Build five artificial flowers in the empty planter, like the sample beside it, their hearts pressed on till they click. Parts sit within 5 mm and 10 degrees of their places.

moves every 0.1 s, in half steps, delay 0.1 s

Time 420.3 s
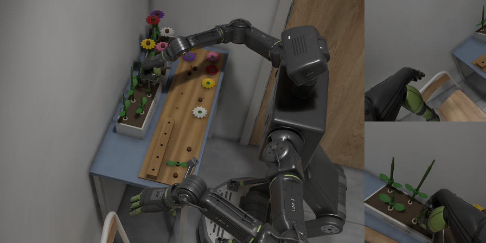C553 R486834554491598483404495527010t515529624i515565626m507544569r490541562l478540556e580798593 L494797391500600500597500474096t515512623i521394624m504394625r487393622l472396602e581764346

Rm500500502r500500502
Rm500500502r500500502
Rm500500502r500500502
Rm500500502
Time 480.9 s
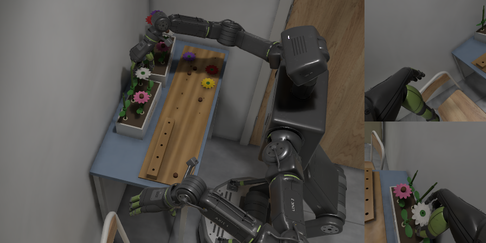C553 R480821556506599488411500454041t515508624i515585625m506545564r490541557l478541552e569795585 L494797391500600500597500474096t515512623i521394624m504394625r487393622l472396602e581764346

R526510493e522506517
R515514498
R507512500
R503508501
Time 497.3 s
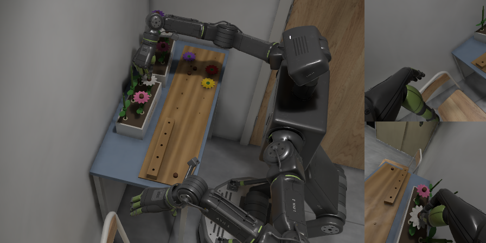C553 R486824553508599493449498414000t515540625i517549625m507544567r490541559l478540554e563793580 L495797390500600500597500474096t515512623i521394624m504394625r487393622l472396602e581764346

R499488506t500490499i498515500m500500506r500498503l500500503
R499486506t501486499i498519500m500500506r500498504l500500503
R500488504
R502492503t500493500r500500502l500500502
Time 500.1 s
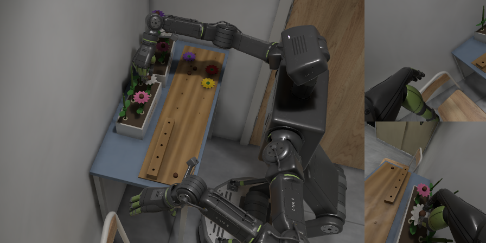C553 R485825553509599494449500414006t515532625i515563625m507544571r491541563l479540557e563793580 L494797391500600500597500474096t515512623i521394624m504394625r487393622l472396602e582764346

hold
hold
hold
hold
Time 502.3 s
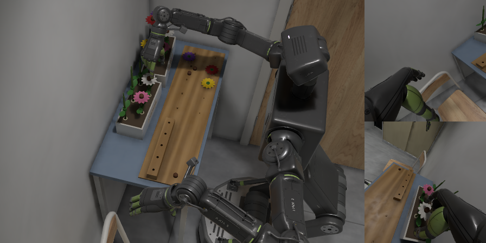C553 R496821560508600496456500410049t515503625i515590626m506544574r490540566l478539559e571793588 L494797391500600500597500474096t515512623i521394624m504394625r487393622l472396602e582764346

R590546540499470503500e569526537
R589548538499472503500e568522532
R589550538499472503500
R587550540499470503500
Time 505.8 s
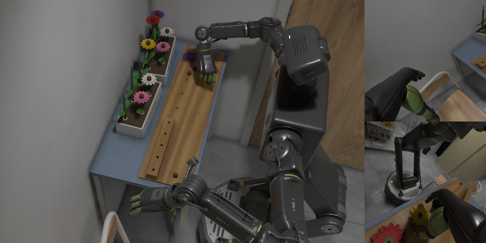C553 R553865586500600500525500403049t515503625i515590626m506544574r490540566l478539559e615803603 L495797391500600500597500474096t515512623i521394624m504394625r487393622l472396602e581764346

R502518499
R502510499t500503500
Rt500503500i500496500
Rt500503500i500496500
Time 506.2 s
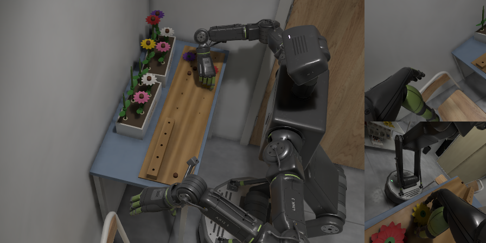C553 R553868586500600500525500403044t516506625i515586626m506544574r490540566l478539559e614805603 L495797391500600500597500474096t515512623i521394624m504394625r487393622l472396602e581764346

Rt500503500i500496500
Rt500503500i500496500
Ri500496500
Rt500501500i500498500
Rt500505500i500494500m500500498r500500498l501500498
Rt500506500m500500497r500500497
R500496500t500507499i500493499m500500497l501501497
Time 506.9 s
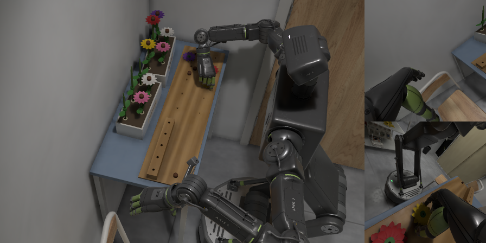C553 R553868586500600500525500403039t515508625i515581626m506544573r490540565l479539558e614805603 L495797391500600500597500474096t515512623i521394624m504394625r487393622l472396602e581764346

R499480498t500508499m500500497r500500497
R494460494m500500497r500500497l501500498
R477444479500508500500i501493500m500500497l500500498e492482505
R460438464500518500500t500507500m500500497r500500497l500500498
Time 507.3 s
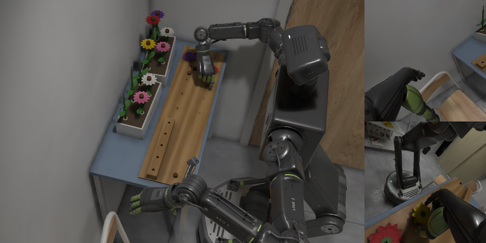C553 R552863585500600500524500403038t515509624i515581625m506544569r490540562l479540556e614804603 L495797391500600500597500474096t515512623i521394624m504394625r487393622l472396602e581764346

R449440454500528500500
R443444451500534500500m500500497r500501498l500501498
R441446448500536500500
R441450448500538500500
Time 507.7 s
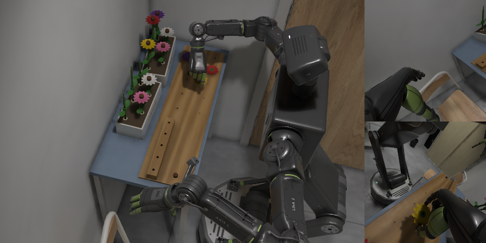C553 R540850575500600500503500400039t515509624i515581626m506544566r490540559l478540553e610802603 L494797391500600500597500474096t515512623i521394624m504394625r487393622l472396602e581764346

R439452449499538503500m500501499r500501499l500501499
R439452449499538503500
R439454449500536500500
R438454447500536500500t501507500r500501499
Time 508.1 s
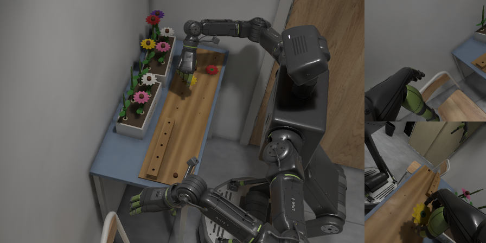C553 R527840563500600500475500403039t515509624i515581626m506545565r490541558l478542552e603803601 L494797391500600500597500474096t515512623i521394624m504394625r487393622l472396602e581764346

R437456450501538502500
R437456450501538502500e451488486
R436456451500536500500
R436454451500536500500
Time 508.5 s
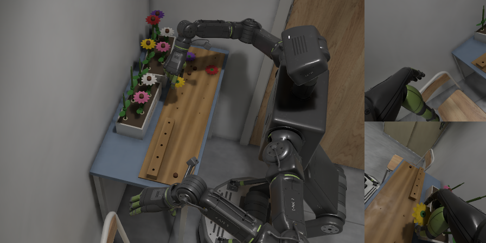C553 R513831552500600500450500413039t515509624i515581626m506545565r490542557l478542552e592802598 L494797391500600500597500474096t515512623i521394624m504394625r487393622l472396602e581764346

R434456452499538503500
R433458455499538503500
R433458455501538502500
R432458456501536502500
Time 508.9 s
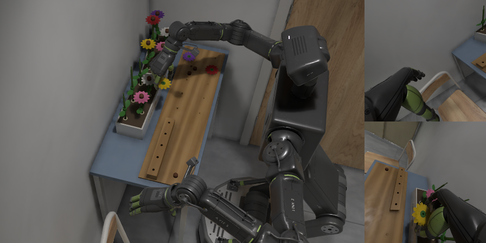C553 R498822542500600500429500430039t515509624i515581626m506545565r490542557l478542552e579799592 L494797391500600500597500474096t515512623i521394624m504394625r487393622l472396602e581764346

R431458459501536502500
R430460461501538502500
R429460467499536503500
R431464473499534503500
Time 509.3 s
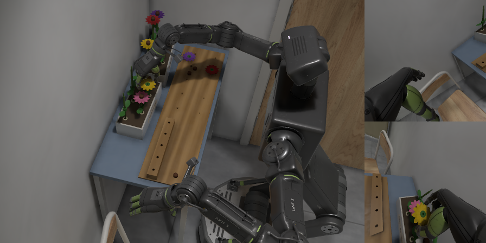C553 R481813532500600500411500454039t515509624i515581626m506545565r490542557l478542552e562792579 L494797390500600500597500474096t515512623i521394624m504394625r487393622l472396602e581764346

R439470482501530502500
R447478491500524500500
R459484502500518500500
R469488508501514502500
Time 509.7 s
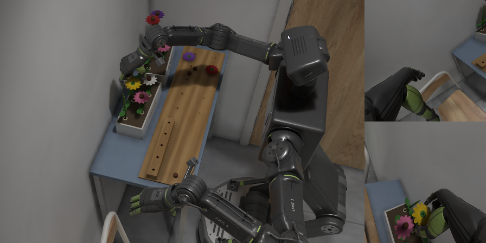C553 R469808529501600500405501470039t515509624i515581626m506545565r490542557l478542552e555787571 L494797390500600500597500474096t515512623i521394624m504394625r487393622l472396602e581764346

R480492510501510502500
R488496508499508503500
R494496506
R498498504500502500500
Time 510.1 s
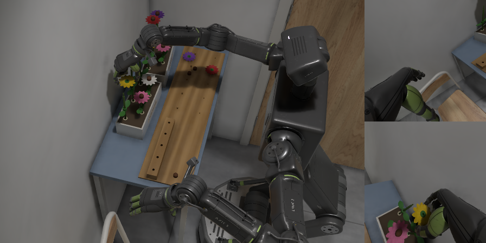C553 R465807531500600500403500477039t515509624i515581626m506545565r490542557l478542552e553785568 L494797391500600500597500474096t515512623i521394624m504394625r487393622l472396602e581764346

hold
hold
hold
hold
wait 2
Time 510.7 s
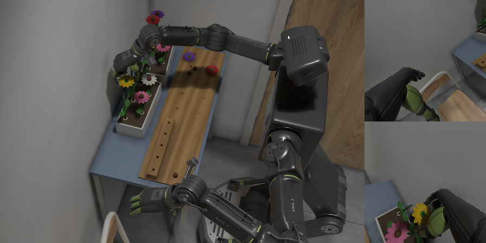C553 R464807531500600500403500478039t515509624i515581626m506545565r490542557l478542552e552785567 L494797391500600500597500474096t515512623i521394624m504394625r487393622l472396602e581764346

hold
R505496504
hold
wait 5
R499502487498500501500
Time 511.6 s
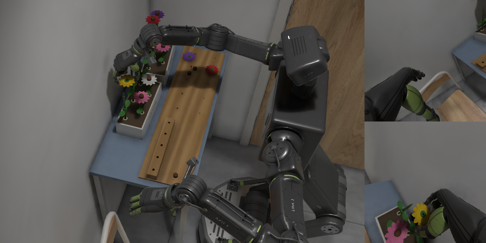C553 R465807531500600500403500478039t515509624i515581626m506545565r490542557l478542552e553785567 L494797391500600500597500474096t515512623i521394624m504394625r487393622l472396602e581764346

R494508473
R492510465498500501500
R492510465498500504500
R493512471e493502485
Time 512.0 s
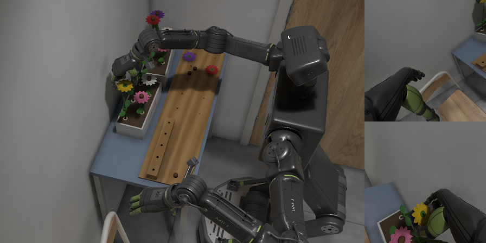C553 R463809525499600499403499478039t515509624i515581626m506545565r490542557l478542552e551785564 L494797390500600500597500474096t515512623i521394624m504394625r487393622l472396602e581764346

R498516482
R500512493498500501500
R503512498
R503504501
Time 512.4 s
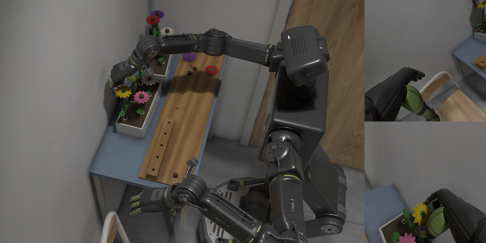C553 R462812521498600498403498478039t515509624i515581626m506545565r490542557l478542552e550787563 L494797391500600500597500474096t515512623i521394624m504394625r487393622l472396602e581764346

hold
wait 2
R503508501500502500500
R503516501
R501516502
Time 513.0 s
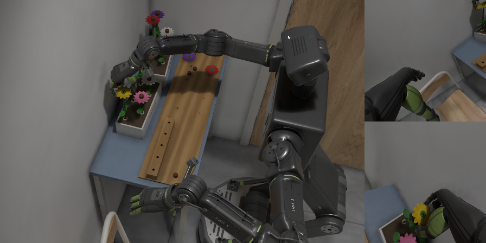C553 R462814521498600498402498478039t515509624i515581626m506545565r490542557l478542552e550788563 L494797390500600500597500474096t515512623i521394624m504394625r487393622l472396602e582764346

R501510502t501506500i500495499
Rt500502500i500498500
Rt500499500i500501500
Rt500497500i500503500
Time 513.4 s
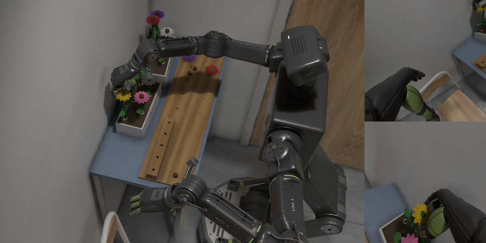C553 R461817521499600498402498479039t516509624i515581625m506545565r490542557l478542552e551789562 L494797391500600500597500474096t515512623i521394624m504394625r487393622l472396602e582764346

Rt500495500i500505500
Rt500494500i500508500m500499504r500498503l500499502
R504498502t500497500i500506500m500500506r500497504l501497503
Ri500503500m500500506r500499506l500499503
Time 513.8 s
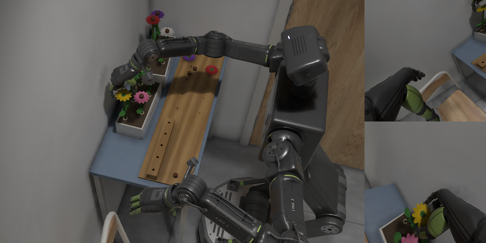C553 R462817521498600498402498479047t515504624i515587626m506545565r490542558l478541552e551789562 L494797391500600500597500474096t515512623i521394624m504394625r487393622l472396602e582764346

Rm500500505
Rm500499504r500501503l500500502
Rr500500502
Rr500500502
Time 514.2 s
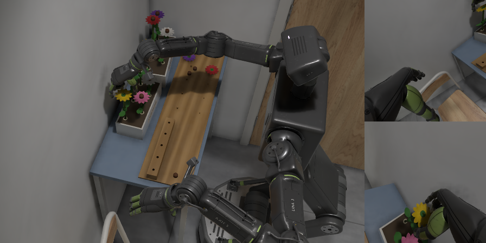C553 R462817521498600498402498479049t515503624i515590626m506544573r490541564l478540556e551789563 L494797391500600500597500474096t515512623i521394624m504394625r487393622l472396602e582764346

Rl501500502
R503494501r500500501
R504478502
R506462501l500500502
R510452494
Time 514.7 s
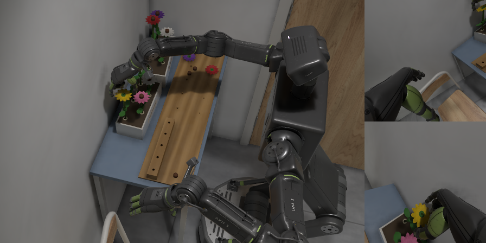C553 R462814522498600498402498479049t515503624i515590626m506543574r490540566l479539558e551788563 L494797391500600500597500474096t515512623i521394624m504394625r487393622l472396602e582764346

R521458482t500507500i500495500
R542486461t500513500i500489500
R559522444497500499500i500489500
R565544435t500511500i500489500e511536510
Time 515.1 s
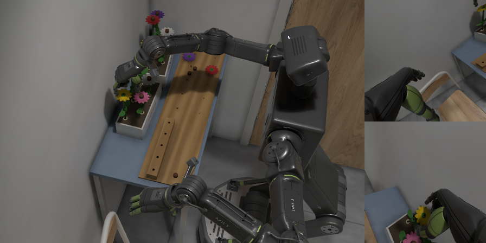C553 R468809515498600497402498478037t515511624i515583626m506543574r490540566l479539560e551786563 L494797390500600500597500474096t515512623i521394624m504394625r487393622l472396602e582764346

R563552436497500499500t500510500i500489500
R563556439497498499500t500508500i500495500
R561558440496498498500t500501500i500495500
R561560440t500502500i500497500
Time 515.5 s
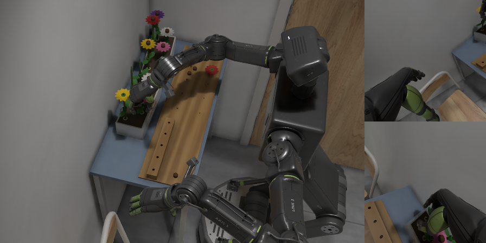C553 R481821501499600495403498478021t515522624i515572626m506543574r490540566l479539560e553795565 L494797390500600500597500474096t515512623i521394624m504394625r487393622l472396602e581764346

R560560438496498498500t500503499i500494499l500500499
R558562439t501515497i502484496m500500498r500500498l500500498
R558562442497498499500t500504499i500495499m500501500r499500500l501500500
R558564442497498499500t499498501i499504501m500500501r500500501l500500501e509542477
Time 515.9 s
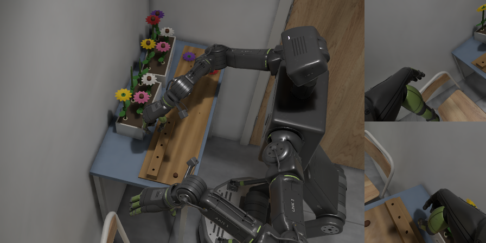C553 R494835488500600494403499477008t516530623i516562624m506543573r490540565l478539559e555805562 L494797390500600500597500474096t515512623i521394624m504394625r487393622l472396602e581764346

R558564442496498498500t499493502r500500501e509540473
R554564444e509542470
R552562448497500499500e511542469
R546552454497500499500
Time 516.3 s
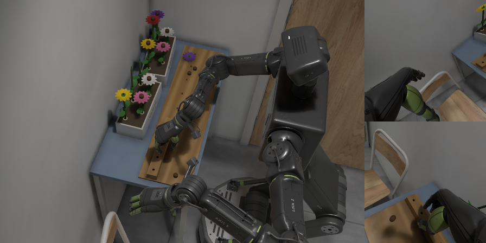C553 R507851474502600491403500476017t515524625i515569625m506543574r490540566l478539560e558816555 L494797390500600500597500474096t515512623i521394624m504394625r487393622l472396602e581764346

R538544464497498499500
R529534472
R523526481
R516518485
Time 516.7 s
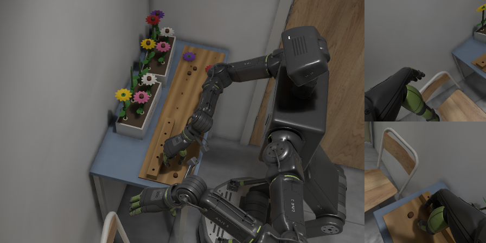C553 R513859467502600490403500475017t515524625i515569626m506543574r490540566l478539560e560822551 L494797391500600500597500474096t515512623i521394624m504394625r487393622l472396602e581764346

R511512491498500501500
R508506495
R506502498
R503500501
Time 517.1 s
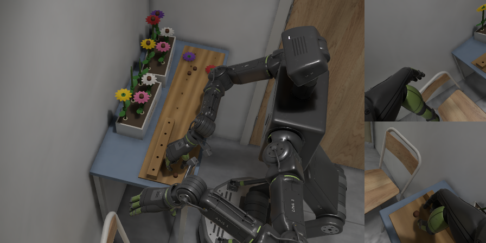C553 R515861466502599490403499475017t515524625i515569626m506543574r490540566l478539560e561823550 L494797390500600500597500474096t515512623i521394624m504394625r487393622l472396602e581764346

hold
hold
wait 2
R498512497499500498500
R496526490
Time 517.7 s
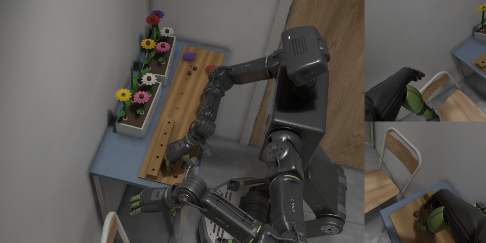C553 R515861465502599490403499475017t515524625i515569626m506543574r490540566l478539560e561823550 L494797391500600500597500474096t515512623i521394624m504394625r487393622l472396602e581764346

R498534489
R500530493t500506500i500495500
R502522499
R503510501t500506500i500494500
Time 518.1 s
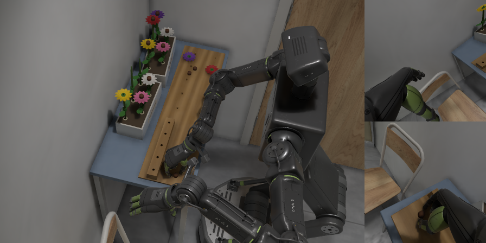C553 R514868463503599489403500475014t515527625i515567626m506543574r490540566l478539560e562826547 L494797390500600500597500474096t515512623i521394624m504394625r487393622l472396602e581764346

R503504501t500505500i500494500
Rt500505500i500494500
Rt500506500i501494500
Rt501504499i501496499m500500499l501500499
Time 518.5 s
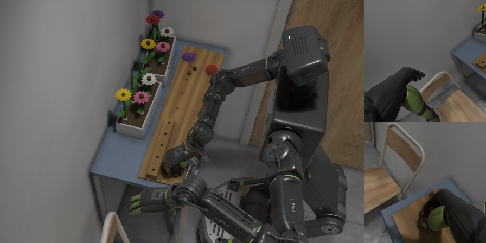C553 R514869463503599489403500475007t514531625i515562626m506543574r490540566l478539560e563827547 L495797391500600500597500474096t515512623i521394624m504394625r487393622l472396602e581764346

Rt501508497i501492497m500500497r500500497l501500498
Rl501500497
R501498502t501511497i501490497m500500497r500500497
R499480506i501491498m500500497r500500497l500500497
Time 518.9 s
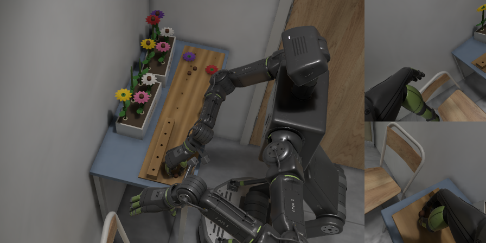C553 R514869463503599489403500475006t514531624i516560625m506544572r490540564l479539557e563827547 L494797390500600500597500474096t515512623i521394624m504394625r487393622l472396602e581764346

R495460510t501510498i501493498m500500497r500500497e484478505
R483440522500502500500t501507499i501494499m500500497l500500498e478466514
R471426537500504500500m500500497r500501498l500501498
R460418549500506500500m500500499l500501499
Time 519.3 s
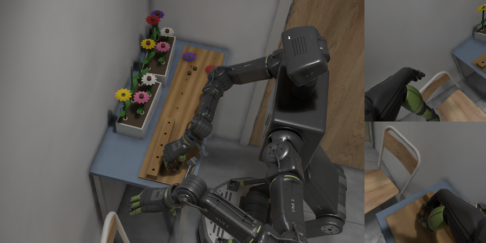C553 R511860466503599489403500476006t515531625i515561626m506544568r490540561l479540555e560823549 L494797390500600500597500474096t515512623i521394624m504394625r487393622l472396602e581764346

R457418556500508500500i501493498r500501500
R456422557500508500500
R454424558500508500500
R454426558502508499500e485450524
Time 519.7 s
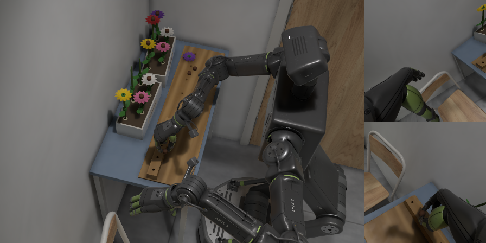C553 R501843478502599489402500482006t515531625i516560626m506544568r490541560l478541554e557814555 L494797391500600500597500474096t515512623i521394624m504394625r487393622l472396602e581764346

R453428561502508499500e485446524
R450428563500508500500e488452522
R450430563500508500500
R449434566500508500500
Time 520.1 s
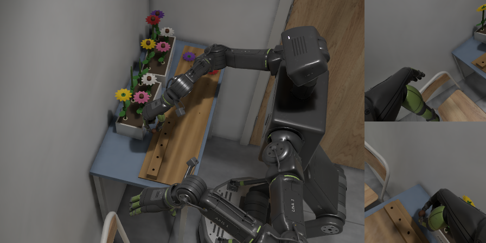C553 R489826493502599489401501488006t515531625i516560626m506544568r490541560l478541554e553801562 L494797391500600500597500474096t515512623i521394624m504394625r487393622l472396602e581765346

R449436566500508500500
R446440568501508502500
R444444569501508502500
R445452570500508500500
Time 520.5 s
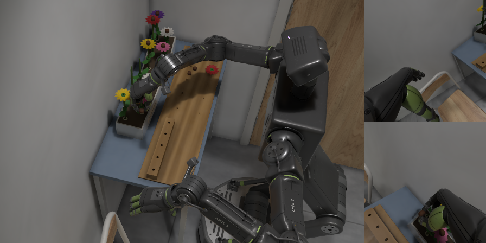C553 R478815505501599490400500493006t515531625i516560626m506544568r490541560l478541554e552795563 L494797391500600500597500474096t515512623i521394624m504394625r487393622l472396602e581764346

R447460569500508500500
R452472562500506500500
R458484553501506502500
R468494542t502509498i501492498
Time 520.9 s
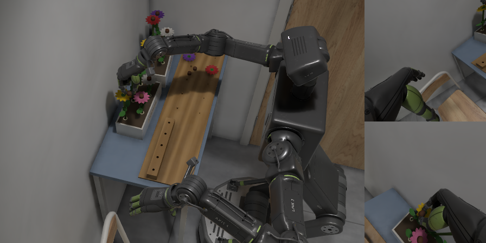C553 R466808520501599489400501499006t515531625i516560626m506544568r490541560l478541554e550787563 L494797391500600500597500474096t515512623i521394624m504394625r487393622l472396602e581764346

R477500534501504502500t502508498i501493498
R485502524
R491502515t501507498
R495502508l500500501
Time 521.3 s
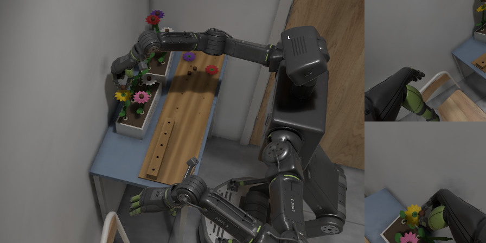C553 R461808525500599490400500501006t515532625i516561626m506544568r490541560l478541554e550786562 L494797391500600500597500474096t515512623i521394624m504394625r487393622l472396602e581764346

R499500506
hold
hold
hold
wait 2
